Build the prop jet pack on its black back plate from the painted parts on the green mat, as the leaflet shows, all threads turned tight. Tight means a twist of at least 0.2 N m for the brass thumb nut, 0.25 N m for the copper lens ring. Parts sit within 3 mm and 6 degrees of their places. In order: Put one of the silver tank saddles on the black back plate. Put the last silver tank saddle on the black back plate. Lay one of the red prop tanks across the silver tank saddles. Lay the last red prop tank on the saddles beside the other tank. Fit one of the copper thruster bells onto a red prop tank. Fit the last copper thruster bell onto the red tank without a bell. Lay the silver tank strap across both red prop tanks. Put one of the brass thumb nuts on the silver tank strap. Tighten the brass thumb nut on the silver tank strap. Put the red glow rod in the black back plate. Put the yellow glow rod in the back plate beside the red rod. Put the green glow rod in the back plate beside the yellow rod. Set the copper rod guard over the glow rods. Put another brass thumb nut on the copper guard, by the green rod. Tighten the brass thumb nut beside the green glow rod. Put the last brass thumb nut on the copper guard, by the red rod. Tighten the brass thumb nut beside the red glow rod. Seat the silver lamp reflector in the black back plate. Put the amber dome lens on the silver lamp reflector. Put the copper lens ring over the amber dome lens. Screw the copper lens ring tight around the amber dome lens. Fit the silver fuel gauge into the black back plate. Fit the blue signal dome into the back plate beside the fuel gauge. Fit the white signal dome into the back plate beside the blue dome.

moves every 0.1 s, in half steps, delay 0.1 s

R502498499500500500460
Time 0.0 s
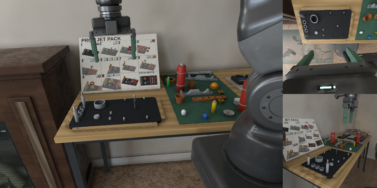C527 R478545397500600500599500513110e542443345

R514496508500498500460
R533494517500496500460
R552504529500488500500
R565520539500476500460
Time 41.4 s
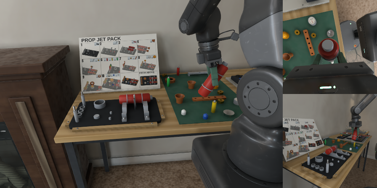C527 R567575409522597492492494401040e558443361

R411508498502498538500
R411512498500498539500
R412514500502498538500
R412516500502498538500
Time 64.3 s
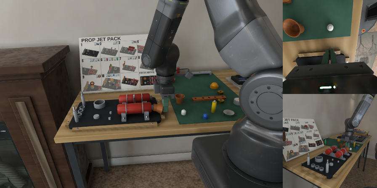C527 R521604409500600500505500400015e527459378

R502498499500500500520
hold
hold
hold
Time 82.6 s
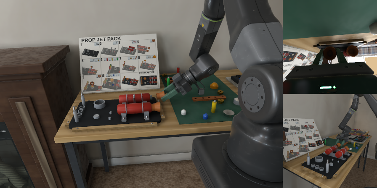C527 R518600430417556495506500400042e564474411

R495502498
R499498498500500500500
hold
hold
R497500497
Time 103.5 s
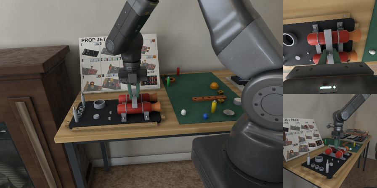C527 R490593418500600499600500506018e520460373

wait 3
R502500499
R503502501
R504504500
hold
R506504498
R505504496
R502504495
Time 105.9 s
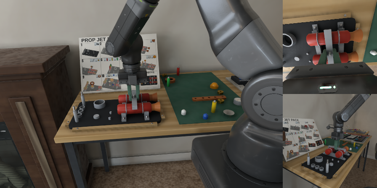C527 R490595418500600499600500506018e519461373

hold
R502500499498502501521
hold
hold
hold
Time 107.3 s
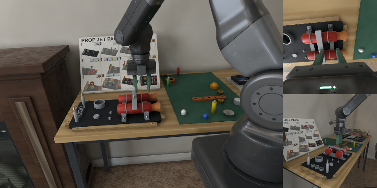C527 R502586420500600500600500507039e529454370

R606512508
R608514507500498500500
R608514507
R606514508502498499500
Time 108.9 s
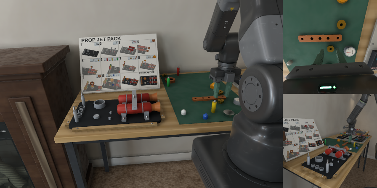C527 R586601428500600500599500512039e569458394

hold
hold
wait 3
R497498499
hold
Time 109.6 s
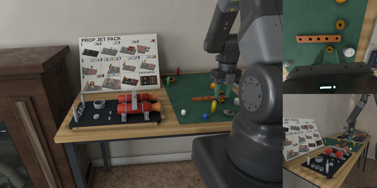C527 R586602428500600500599500512039e569458394

hold
hold
R501514497
R501528497
R499528498
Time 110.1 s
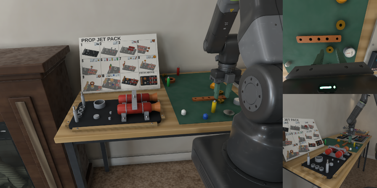C527 R586603428500600500599500512039e569459395

R499520498
R499510498
hold
hold
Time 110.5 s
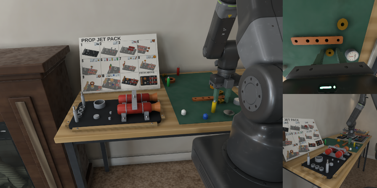C527 R586608428500600500599500512039e569462399

hold
R499498498500500500460
hold
hold
R501500497
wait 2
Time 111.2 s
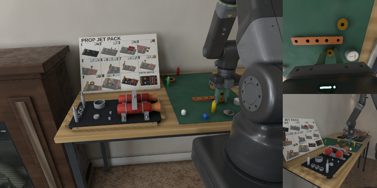C527 R586608428500600500599500512026e569462399

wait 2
R497488497
R490470497
R468458495
R437456492
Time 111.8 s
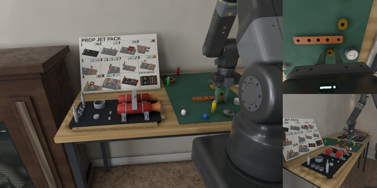C527 R585605428500600500599500512025e569460397

R413460491500502500500
R399468490
R397474489
R395476489499502503500
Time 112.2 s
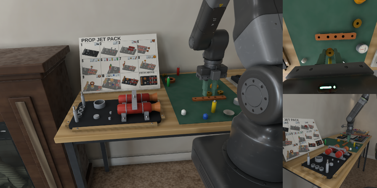C527 R567596426501600500599499511025e558454387

R394478488499504503500
R394480488
R395478489500502500500
R393478490
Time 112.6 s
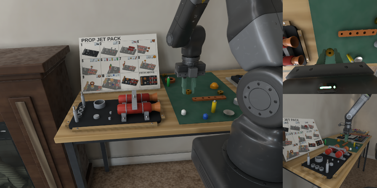C527 R544592423501600500600500509025e547452379

R393480490501502502500
R395480489
R395480489499502503500
R395480489
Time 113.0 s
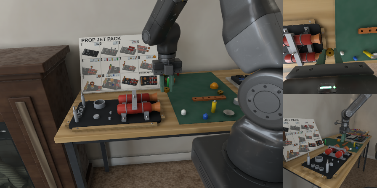C527 R521587421501600500600499508025e538452372

R398482491501502502500
R401488489
R419498491498502501500
R444510494
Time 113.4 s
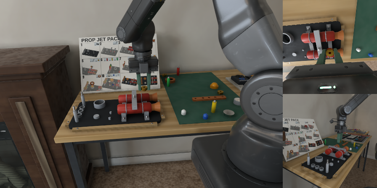C527 R498584419500600500600500506025e529454368

R471512496
R491506499
hold
hold
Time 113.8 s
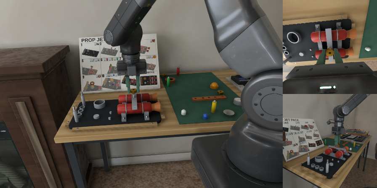C527 R490586418500600499600500506025e524456369

hold
hold
hold
R504498499
hold
R504498499
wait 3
R502502499
R502508499
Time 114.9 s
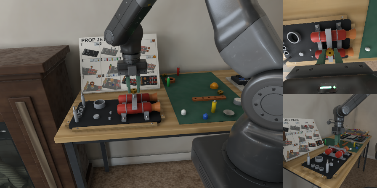C527 R490586418500600499600500506025e524456369

R502510499502500499500
R502510499
R502510499
R504510499
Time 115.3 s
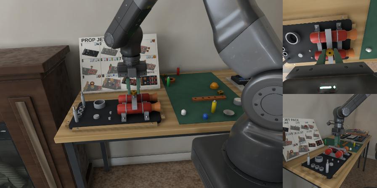C527 R490588418501600500600499506025e522457370

R504506499
hold
hold
R502500499500538500500
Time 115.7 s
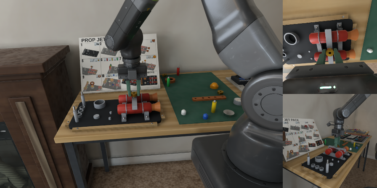C527 R490590418500600500600500506025e522458371

R502500499501578502500
R502500499501592502500
R502500499500592500500
R502500499500592500500
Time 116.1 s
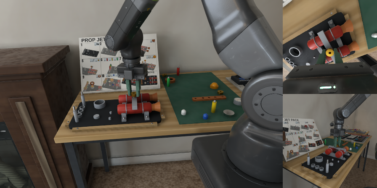C527 R490590418500600500592500460025e522458371

R502500499501592502500
R502500499501592502500
R502500499500592500500
R502500499500592500500
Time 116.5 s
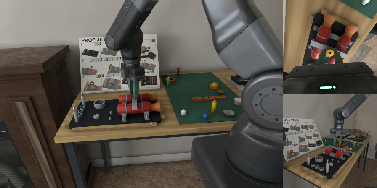C527 R490590418500600500552500415025e522458371

R502500499501592502500
R502500499500592500500
R502500499500586500500
R502500499502552499500
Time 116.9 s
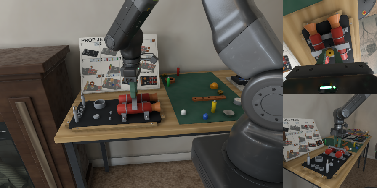C527 R490590418500600500476500403025e522458371

R502500499500518500500
hold
hold
R502500499500500500510
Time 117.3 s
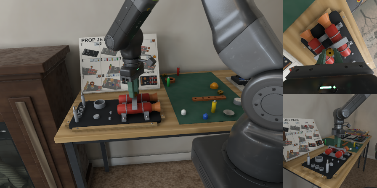C527 R490590418500600500454500411025e522458371

R502500499500500500508
hold
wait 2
R502498499
R502498499501492502500
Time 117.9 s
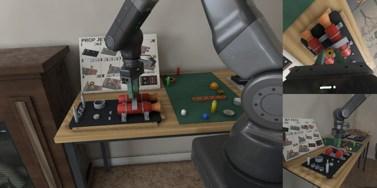C527 R490590418500600500454500411033e522458371

R502498499501454502500
R502498499500412500500
R502498499502394499500
R501498497500390500500
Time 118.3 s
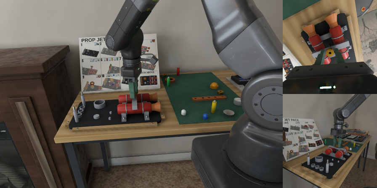C527 R490590418500600500477500403033e522458371

R503498497500390500500
R502498499500390500500
R502498499500390500500
R502498499500390500500
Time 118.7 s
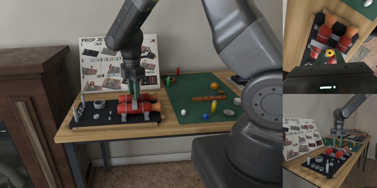C527 R490590418500600500565500424033e522458371

R504498499500390500500
R504498499500390500500
R502500499500390500500
R502500499500390500500
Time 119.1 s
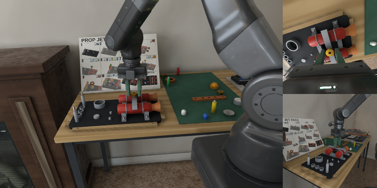C527 R490590418500600500599500487033e522458371

R502498499500390500500
R502498499500390500500
R502498499500390500500
R502498499500390500500
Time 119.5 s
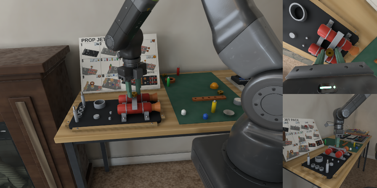C527 R490590418500600500569500572033e522458371

R501498497500390500500
R503498497500390500500
R504498499500390500500
R502498499500390500500
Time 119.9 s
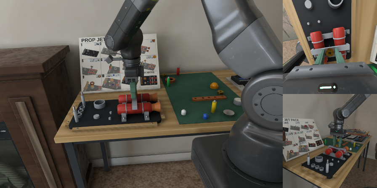C527 R490590418500600500492500600033e522458371

R502498499500390500500
R502498499501390502500
R502498499501392502500
R504500499500392500500
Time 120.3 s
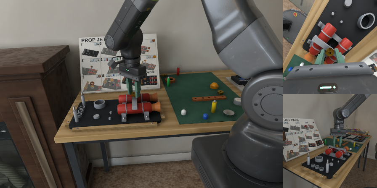C527 R490590418500600500421500561033e522458371

R502500499500390500500
R502498499500390500500
R501498497500390500500
R501498497501398502500
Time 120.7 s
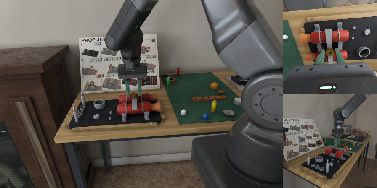C527 R490590418500600500401500483033e522458371

R502498499501436502500
R504498499500478500500
hold
hold
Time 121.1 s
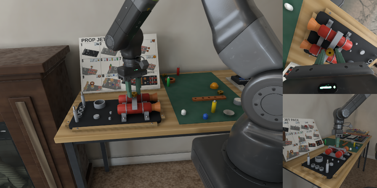C527 R490590418500600500422500438033e522458371

R502498499500500500466
hold
hold
hold
R502498499500508500500
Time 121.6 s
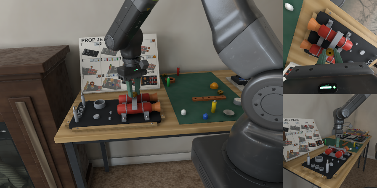C527 R490590418500600500422500438024e522458371

R502500499500546500500
R502500499501588502500
R502500499500606500500
R502500499500610500500
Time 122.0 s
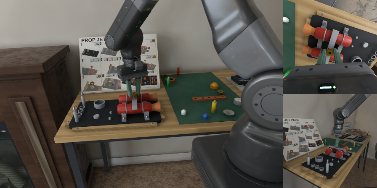C527 R490590418500600500409500459024e522458371

R502500499502610499500
R502500499500610500500
R502500499500610500500
R502500499500610500500
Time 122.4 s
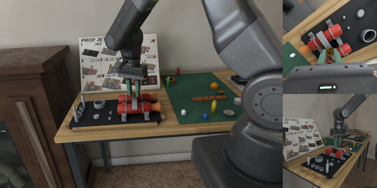C527 R490590418500600500413500549024e522458371

R502500499500610500500
R502500499500610500500
R502500499500610500500
R502500499500610500500
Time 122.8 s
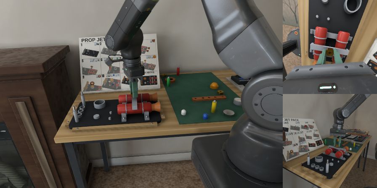C527 R490590418500600500478500597024e522458371

R502500499500610500500
R502500499500610500500
R502500499500610500500
R502500499500610500500
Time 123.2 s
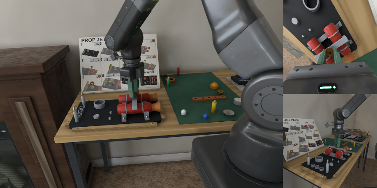C527 R490590418500600500557500582024e522458371

R502500499500610500500
R502500499500610500500
R502500499500610500500
R502500499500610500500
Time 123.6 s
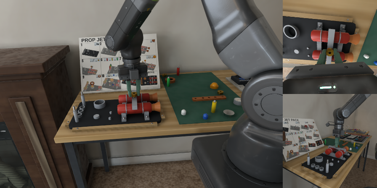C527 R490590418500600500599500512024e522458371

R502500499500610500500
R502500499500610500500
R502500499500610500500
R502500499500610500500
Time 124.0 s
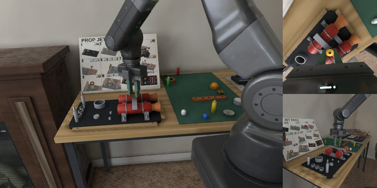C527 R490590418500600500576500435024e522458371

R502500499500610500500
R502500499500610500500
R502500499500610500500
R502500499500604500500
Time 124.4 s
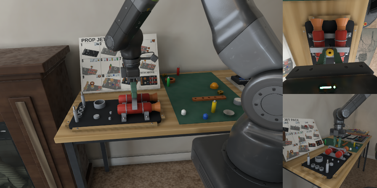C527 R490590418500600500502500400024e521458371

R502500499500564500500
R502500499500522500500
hold
hold
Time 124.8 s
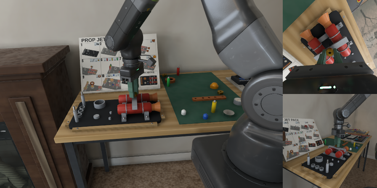C527 R490590418500600500454500411024e521458371

R502500499500500500510
hold
hold
hold
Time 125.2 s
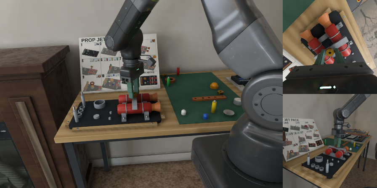C527 R490590418500600500454500411034e521458371

R504498499500492500500
R504498499500454500500
R502498499501412502500
R501498497501394502500
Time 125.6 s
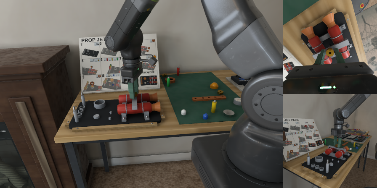C527 R490590418500600500477500403034e521458371

R502498499500390500500
R502498499500390500500
R502498499500390500500
R502498499500390500500
